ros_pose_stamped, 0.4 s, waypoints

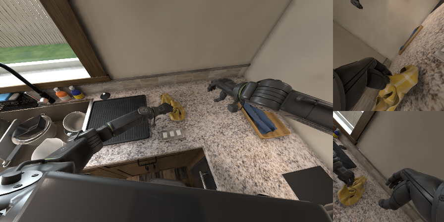R 482 -160 1252, 30 16 -94, 83 45 34, 38, tips 13 14 105, 18 65 105, 3 65 106, -10 65 102, -24 67 91. L 566 23 983, 44 -41 -80, -32 76 -57, 0, tips 11 -49 97, 18 -46 104, 3 -45 104, -10 -41 102, -23 -44 92. Base. Head 6 54. Camera 126 6 1603, 58 6 -81, 10 -100 0
right_pose: {position: {x: 0.4821, y: -0.1605, z: 1.2519}, orientation: {x: 0.505, y: 0.846, z: 0.148, w: 0.087}}
right_gripper: {position: 0.0383}
right_thumb: {thumb_x: 0.0127, thumb_y: 0.0139, thumb_z: 0.1046}
right_index: {index_x: 0.0177, index_y: 0.0648, index_z: 0.1054}
right_middle: {middle_x: 0.0032, middle_y: 0.0647, middle_z: 0.1056}
right_ring: {ring_x: -0.0104, ring_y: 0.0652, ring_z: 0.1020}
right_little: {little_x: -0.0236, little_y: 0.0668, little_z: 0.0914}
left_pose: {position: {x: 0.5660, y: 0.0230, z: 0.9829}, orientation: {x: -0.227, y: 0.921, z: -0.265, w: 0.175}}
left_gripper: {position: 0.0000}
left_thumb: {thumb_x: 0.0110, thumb_y: -0.0493, thumb_z: 0.0969}
left_index: {index_x: 0.0181, index_y: -0.0456, index_z: 0.1044}
left_middle: {middle_x: 0.0029, middle_y: -0.0449, middle_z: 0.1039}
left_ring: {ring_x: -0.0103, ring_y: -0.0412, ring_z: 0.1025}
left_little: {little_x: -0.0234, little_y: -0.0435, little_z: 0.0916}
base: {forward: 0.0000, left: 0.0000, turn_left: 0.000}
head: {pan: 0.100, tilt: 0.948}

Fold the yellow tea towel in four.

right_pose: {position: {x: 0.4821, y: -0.1606, z: 1.2519}, orientation: {x: 0.505, y: 0.846, z: 0.148, w: 0.087}}
right_gripper: {position: 0.0385}
right_thumb: {thumb_x: 0.0126, thumb_y: 0.0146, thumb_z: 0.1046}
right_index: {index_x: 0.0176, index_y: 0.0645, index_z: 0.1054}
right_middle: {middle_x: 0.0032, middle_y: 0.0648, middle_z: 0.1056}
right_ring: {ring_x: -0.0104, ring_y: 0.0649, ring_z: 0.1021}
right_little: {little_x: -0.0236, little_y: 0.0667, little_z: 0.0914}
left_pose: {position: {x: 0.5666, y: 0.0222, z: 1.0016}, orientation: {x: -0.234, y: 0.919, z: -0.267, w: 0.172}}
left_thumb: {thumb_x: 0.0169, thumb_y: -0.0632, thumb_z: 0.0877}
left_index: {index_x: 0.0166, index_y: -0.0287, index_z: 0.0963}
left_middle: {middle_x: 0.0038, middle_y: -0.0377, middle_z: 0.1003}
left_ring: {ring_x: -0.0103, ring_y: -0.0411, ring_z: 0.1025}
left_little: {little_x: -0.0233, little_y: -0.0439, little_z: 0.0917}
